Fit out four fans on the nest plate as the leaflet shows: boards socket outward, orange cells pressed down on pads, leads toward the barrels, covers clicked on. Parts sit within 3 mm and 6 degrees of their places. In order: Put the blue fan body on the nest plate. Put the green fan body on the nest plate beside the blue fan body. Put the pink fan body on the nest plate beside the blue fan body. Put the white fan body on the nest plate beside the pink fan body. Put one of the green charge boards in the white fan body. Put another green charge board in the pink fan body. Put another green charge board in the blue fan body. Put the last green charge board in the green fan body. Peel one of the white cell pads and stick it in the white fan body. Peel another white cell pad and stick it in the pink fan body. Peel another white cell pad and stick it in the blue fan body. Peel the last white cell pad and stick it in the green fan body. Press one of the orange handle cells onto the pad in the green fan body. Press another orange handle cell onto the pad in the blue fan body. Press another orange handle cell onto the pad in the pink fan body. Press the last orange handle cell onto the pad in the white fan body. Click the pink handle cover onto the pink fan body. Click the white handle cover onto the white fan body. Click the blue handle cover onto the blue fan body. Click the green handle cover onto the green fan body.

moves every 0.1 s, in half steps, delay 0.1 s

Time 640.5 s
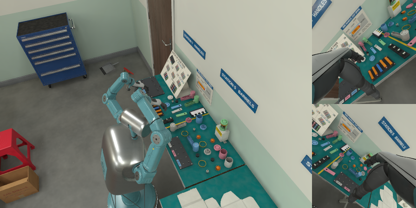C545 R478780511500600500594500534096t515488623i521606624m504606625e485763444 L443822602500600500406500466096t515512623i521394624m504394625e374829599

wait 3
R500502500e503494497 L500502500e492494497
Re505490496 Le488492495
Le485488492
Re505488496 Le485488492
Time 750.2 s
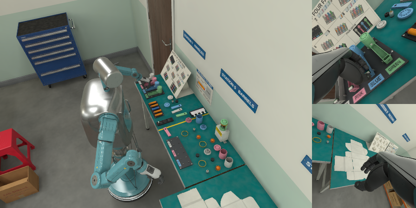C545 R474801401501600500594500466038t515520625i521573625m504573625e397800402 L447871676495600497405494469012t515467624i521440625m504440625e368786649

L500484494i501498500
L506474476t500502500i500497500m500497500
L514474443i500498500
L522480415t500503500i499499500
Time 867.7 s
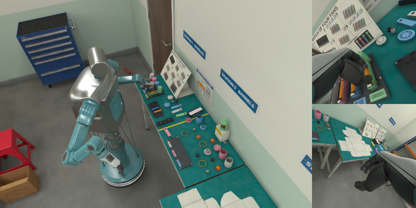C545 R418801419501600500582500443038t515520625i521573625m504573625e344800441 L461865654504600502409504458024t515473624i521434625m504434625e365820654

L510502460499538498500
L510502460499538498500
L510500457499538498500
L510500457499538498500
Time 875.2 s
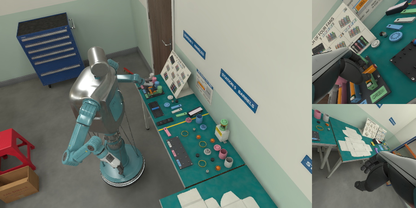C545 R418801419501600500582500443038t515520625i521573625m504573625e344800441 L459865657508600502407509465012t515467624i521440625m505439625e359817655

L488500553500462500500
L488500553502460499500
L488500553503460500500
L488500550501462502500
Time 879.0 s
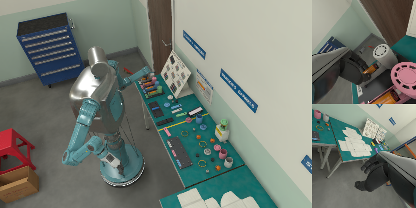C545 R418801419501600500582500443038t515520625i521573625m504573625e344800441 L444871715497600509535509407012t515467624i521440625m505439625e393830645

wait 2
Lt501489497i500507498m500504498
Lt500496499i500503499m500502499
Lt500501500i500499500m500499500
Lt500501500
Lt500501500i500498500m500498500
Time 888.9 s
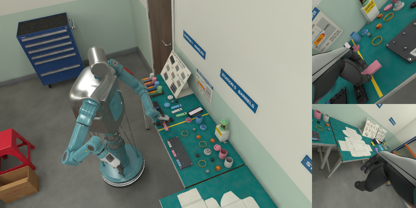C545 R418801419501600500582500443038t515520625i521573625m504573625e344800441 L488868556498600499403498474018t515470624i521437625m505436625e440817620

L456488596500536506500
L456494602501534504500
L456498602501532504500
L456498602500532506500e467454627
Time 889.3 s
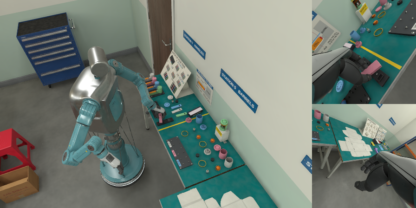C545 R418801419501600500582500443038t515520625i521573625m504573625e344800441 L479866575496600500400496497018t515470624i521437625m505436625e436815641

L456498602500532506500e463440622
L457498603501532504500e458428613
L458498605501530504500e454418603
L461498605501530504500
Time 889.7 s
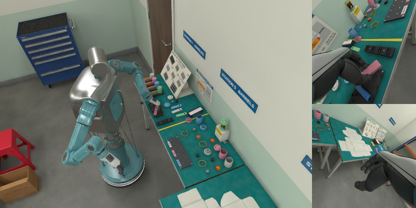C545 R418801419501600500582500443038t515520625i521573625m504573625e344800441 L468866599493600502403493523018t515470624i521437625m505436625e425799672

L467498605501532504500
L470498606501532504500
L471498607501530504500
L472498609501530504500
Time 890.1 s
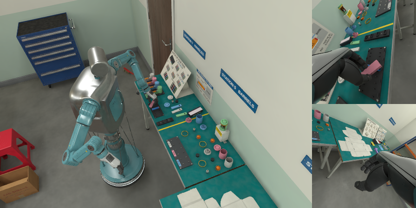C545 R418801419501600500582500443038t515520625i521573625m504573625e344800441 L461865622491599505411490545018t515470624i521437625m505436625e414778687

L475498606501532504500
L480498596501528504500
L484498585503524503500
L487500577503522503500
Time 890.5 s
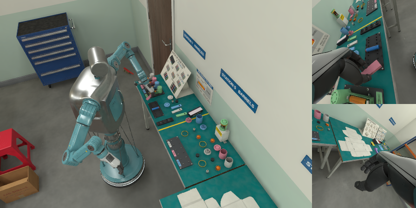C545 R418801419501600500582500443038t515520625i521573625m504573625e344800441 L456865643490599508423487562018t515470624i521437625m505436625e407763691

L489500567501520502500
L493498559501518502500
L495498555503516503500
L494498558503516503500e483494504
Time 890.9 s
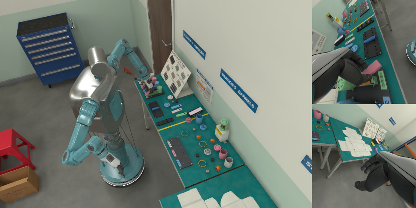C545 R418801419501600500582500443038t515520625i521573625m504573625e344800441 L454865657490599511432485571018t515470624i521437625m505436625e406757691

L491500569501520502500
L490498577501524502500
L488500587501528502500
L487500596503534500500
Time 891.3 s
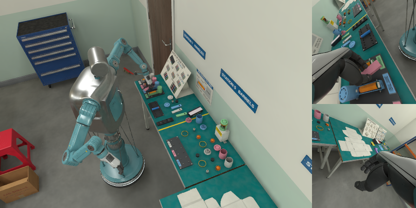C545 R418801419501600500582500443038t515520625i521573625m504573625e344800441 L452864673490599514444483581018t515470624i521437625m505436625e402757692

L489500597504534502500
L489504589504532502500
L492512570503524503500
L494520551501514502500
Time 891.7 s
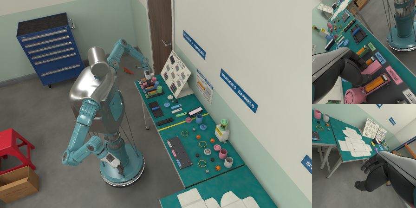C545 R418801419501600500582500443038t515520625i521573625m504573625e344800441 L450865690493598517462481591018t515470624i521437625m505436625e403759692

L496518530
hold
L500502503503500500500
hold
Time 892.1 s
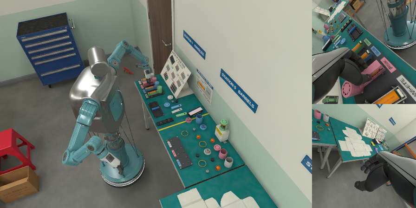C545 R418801419501600500582500443038t515520625i521573625m504573625e344800441 L450868695493598518466481592018t515470624i521437625m505436625e406763691

hold
hold
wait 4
Lt505470488m500511496e504498502
hold
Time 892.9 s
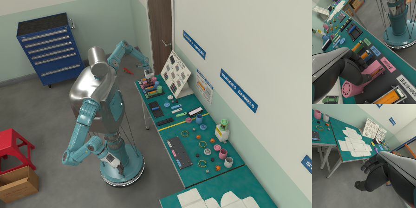C545 R418801419501600500582500443038t515520625i521573625m504573625e344800441 L450868696493598518466480592018t515470624i521437625m505436625e406762691

Le504500502
Re499500498 Le510494499
hold
hold
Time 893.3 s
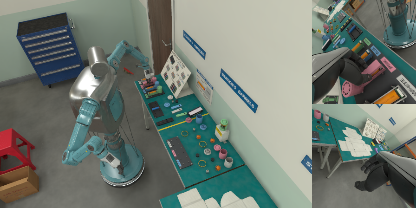C545 R418801419501600500582500443038t515520625i521573625m504573625e343800441 L450868696493598519466480592018t516470624i521437625m504437625e407762691

hold
Re499500498 L500500500499500498500e509494498
Le510494496
hold
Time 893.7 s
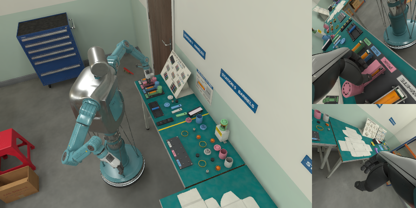C545 R418801419501600500582500443038t515520625i521573625m504573625e343800441 L449868696493598518466481592018t516470624i521437625m504437625e408761691

Re500500500 Le510494496
hold
Re500500500 Lt502470488e513494497
L503500500
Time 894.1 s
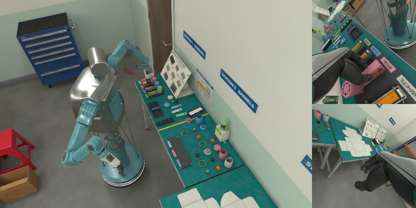C545 R418801419501600500582500443038t515520625i521573625m504573625e343800440 L449868695494598518466481592018t516470624i521437625m504437625e410760690

L501504502498500501500
L501506502496500501500
L498508501
L500508500
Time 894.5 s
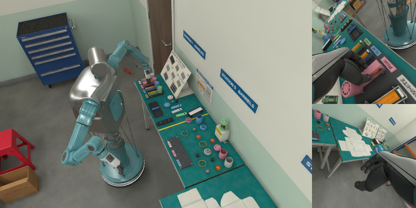C545 R418801419501600500582500443038t515520625i521573625m504573625e343800440 L450868696493598517466482592018t515470624i521437625m504437625e410762690

L500506500
L500504503
L497502505
L497500508495500497500
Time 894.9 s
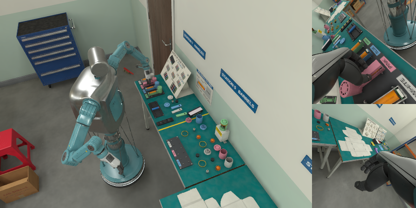C545 R418801419501600500582500443038t515520625i521573625m504573625e343800440 L450870696493598516466482592018t515470624i521437625m504437625e409764691

L497500508485500495500
L498504507478500493500
L500506506477500491500
L498506501482500494500
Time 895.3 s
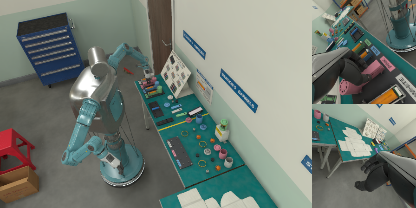C545 R418801419501600500582500443038t515520625i521573625m504573625e343800440 L449870697498600504466495594018t515470624i521437625m504437625e404773690

L499508498
L500506497
L500500500500500500500
hold
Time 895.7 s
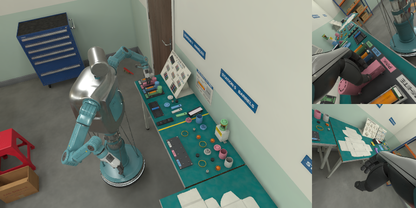C545 R418801419501600500582500443038t515520625i521573625m504573625e343800440 L449871697499600499466501594018t515470624i521437625m504437625e404777690

hold
hold
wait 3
L500502500
L501504502
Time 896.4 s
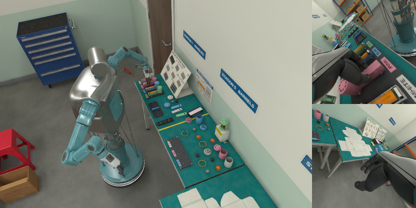C545 R418801419501600500582500443038t515520625i521573625m504573625e343800440 L449871697499600498466501594018t515470624i521437625m504437625e404776690

L501508502
L501512502
L498514501e490522495
L497518503e490526495
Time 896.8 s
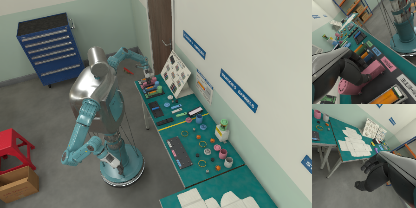C545 R418801419501600500582500443038t515520625i521573625m504573625e343800440 L450871697500600498466501594018t515470624i521437625m504437625e404778689

L497522503e491528492
L497524503
L495524504
hold
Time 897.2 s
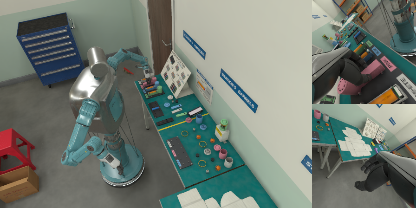C545 R417801419501600500582500443038t515520625i521573625m504573625e343800440 L450872697500600498466502594018t515470624i521437625m504437625e402781689

L501502502
hold
hold
hold
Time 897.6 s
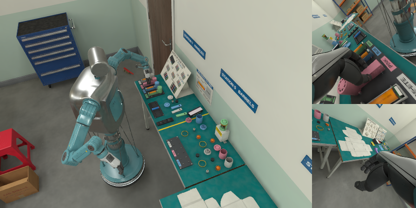C545 R418801419501600500582500443038t515520625i521573625m504573625e343800440 L450871697499600498466502594018t515471624i521437625m504437625e402780689

hold
hold
L501502502
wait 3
Lt502481494i499512496m500506498
Lt500497500i500502500m500501500
Lt500501500i500499500m500499500
Lt500501500i500499500m500498500
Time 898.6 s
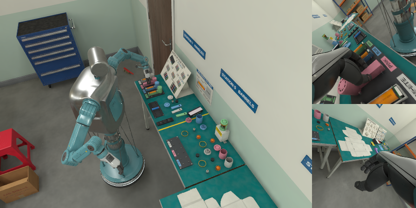C545 R418801419501600500582500443038t515520625i521573625m504573625e343800440 L450871697499600498466502594021t515472625i521437625m504437625e402780689

Lt500501500i500498500m500498500
Lt500502500i500498500m500498500
L500500500t500506500i500493500m500494500
hold
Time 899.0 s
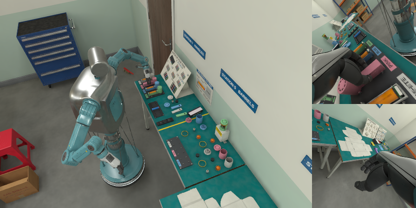C545 R418801419501600500582500443038t515520625i521573625m504573625e343800440 L450872697499600498466501594025t515474625i521434625m504434625e402780689

Lt500503500i500496500
hold
L497496500
L497484500
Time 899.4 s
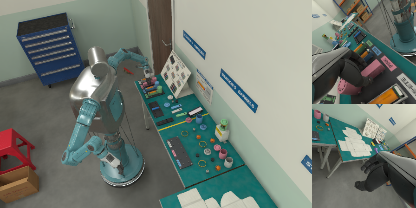C545 R418801419501600500582500443038t515520625i521573625m504573625e343800440 L450872697499600498466501594034t515478625i521429625m504429625e402780689

L497474500e494470508
L497472500
L496472501
L498472501e505462506
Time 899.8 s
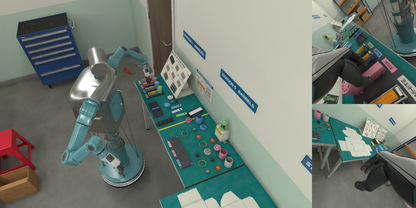C545 R418801419501600500582500443038t515520625i521573625m504573625e343800440 L449867697499600499466501594034t515478625i521429625m504429625e401774691

L502474496
L502474496
L500470497
L498466501
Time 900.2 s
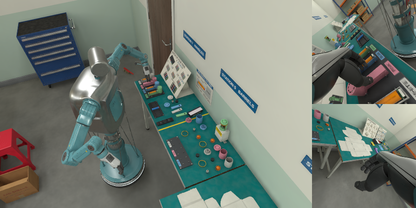C545 R418801419501600500582500443038t515520625i521573625m504573625e343800440 L450861697499600499466501594034t515478625i521429625m504429625e401769692

L498472501
hold
hold
L500500500
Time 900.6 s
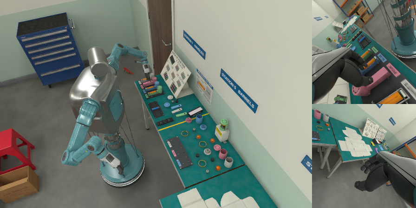C545 R418801419501600500582500443038t515520625i521573625m504573625e343800440 L449856697499600499466501594034t515478625i521429625m504429625e395769692

hold
hold
B504502500
B515508500
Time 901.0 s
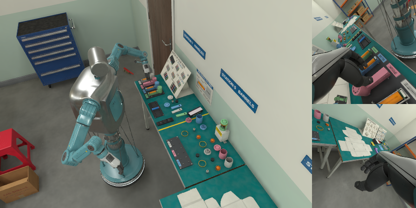C545 R418801419501600500582500443038t515520625i521573625m504573625e343800440 L449856697499600498466501594034t515478625i521429625m504429625e395769692

B528516500
B538521499
B541522499
B536519500
